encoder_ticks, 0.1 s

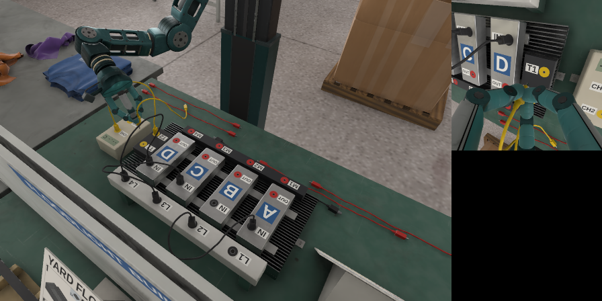R joints 23 29 77 66 -103 112, 528 -26 199, 1 42 -91, -39 -84 -39, 2, tips 0 -12 151, 1 1 149, -12 7 150. Torso joints 811. Base. Camera 918 548 769, -57 -36 -74, -55 83 3
2315,2373,2929,2797,876,3318,2,0,-12,151,1,1,149,-12,7,150,811,0,0,2048

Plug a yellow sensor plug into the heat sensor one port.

2302,2407,2795,2733,933,3331,25,-1,16,131,-19,-10,134,20,-17,118,811,0,0,2048
